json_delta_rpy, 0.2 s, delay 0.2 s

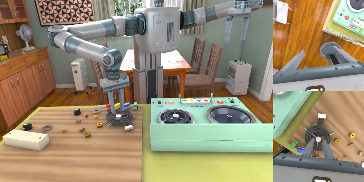R 416 -494 70, 0 0 -100, 4 -100 0, 37. L 459 261 330, 0 0 -100, 0 -100 0, 128. Base. Camera 1165 -752 507, -82 40 -40, 46 89 -5

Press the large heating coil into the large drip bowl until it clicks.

{"right": {"position": {"x": 0.3, "y": 1.2, "z": -15.0}, "rotation": {"roll": -2.5, "pitch": 0.3, "yaw": 0.0}}}
